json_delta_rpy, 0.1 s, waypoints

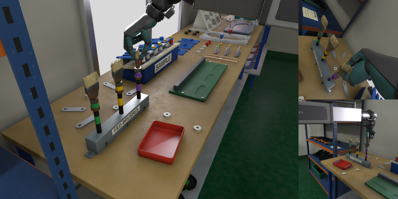R 760 -52 221, 0 0 -100, 84 54 0, 11, tips 17 33 122, 24 60 122, 7 58 123, -8 29 64, -17 31 57. Camera 382 533 480, 42 -74 -53, -87 -49 0

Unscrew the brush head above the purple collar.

{"arm": {"position": {"x": 1.0, "y": 0.0, "z": 3.7}, "rotation": {"roll": 0.2, "pitch": -0.1, "yaw": 25.7}, "grip": 0.00, "thumb": {"thumb_x": -1.2, "thumb_y": 21.4, "thumb_z": -9.0}, "index": {"index_x": -1.2, "index_y": -9.0, "index_z": -2.6}, "middle": {"middle_x": -1.3, "middle_y": -10.9, "middle_z": -5.2}, "ring": {"ring_x": -0.4, "ring_y": -0.6, "ring_z": -0.7}, "little": {"little_x": 0.5, "little_y": 0.0, "little_z": 0.7}}}
